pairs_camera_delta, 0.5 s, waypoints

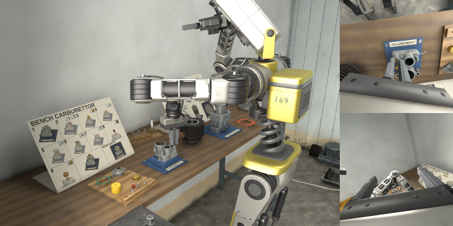R 97 -340 1170, -79 28 -54, -58 -10 81, 110. L 18 127 1339, 2 95 32, -88 16 -44, 12. Base. Camera 1482, -2 -95 -33

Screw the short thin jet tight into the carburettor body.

R: position x=+0 y=+0 z=+0 | L: position x=+1 y=-3 z=-1 rotation rx=-1.2 ry=-59.5 rz=-20.4 grip=+1 | base forward=+0 left=+0 turn_left=+0.0
